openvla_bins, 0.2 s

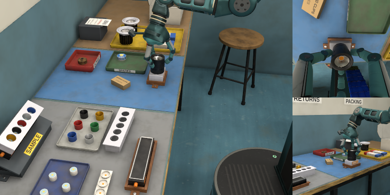R 45 -146 1306, 7 76 65, 61 -55 57, 55, tips 0 -35 151, 32 18 152, -31 18 152. Base. Camera 736, 0 -81 -59

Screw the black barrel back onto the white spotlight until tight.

128 128 128 128 69 87 104 128 127 128 129 129 128 127 128 128 128 128 128
